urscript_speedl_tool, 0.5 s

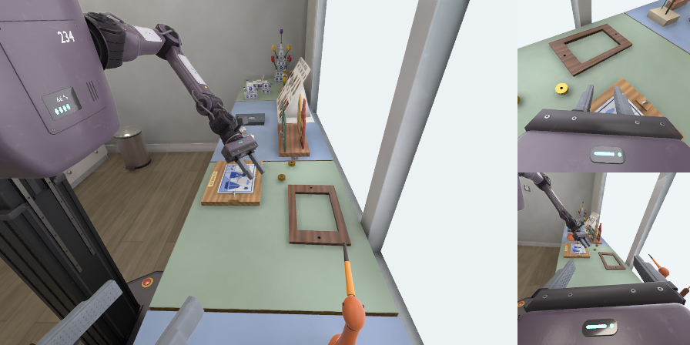R -123 233 129, 37 7 93, 90 -29 -34, 110. L -26 418 645, 53 60 -60, -73 -3 -68, 38. Base. Camera 482, -2 54 84, 100 4 0

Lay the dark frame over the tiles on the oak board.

speedl(in_tool([0.000, 0.000, 0.000, 0.00, 0.00, 0.00]), a=5) # right
rq_move(0) # right
speedl(in_tool([0.081, -0.002, 0.111, -0.57, -0.01, 0.46]), a=5) # left
rq_move(168) # left
set_base([0.000, 0.000, 0.000])
